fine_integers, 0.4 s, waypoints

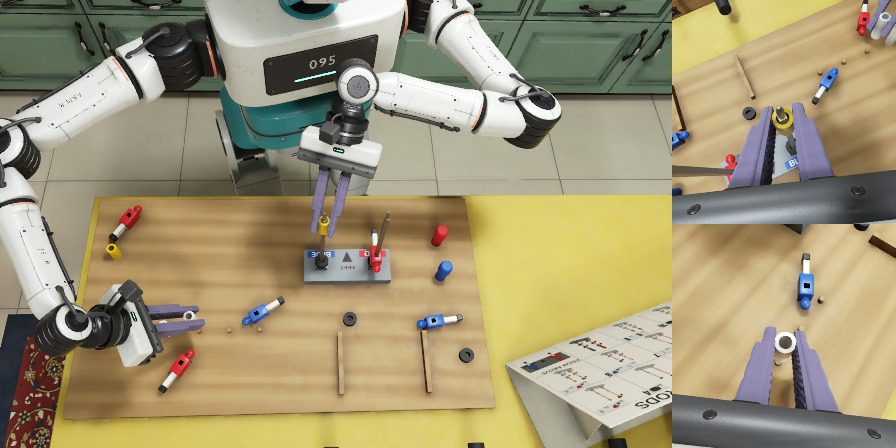R 433 -339 101, -11 61 -79, 98 18 0, 18. L 386 -72 234, 51 -35 -79, -57 -82 0, 18. Base. Camera 766 -221 1103, -39 18 -90, 32 95 5
43329,-33853,10129,-16505,-19754,-5715,1752,38562,-7213,23444,26706,-8366,9266,1847,0,0,0

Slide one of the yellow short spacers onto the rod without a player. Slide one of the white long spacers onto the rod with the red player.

43327,-33867,10110,-16517,-19762,-5712,38,38547,-7178,13249,26702,-8374,9255,0,2,2,-1
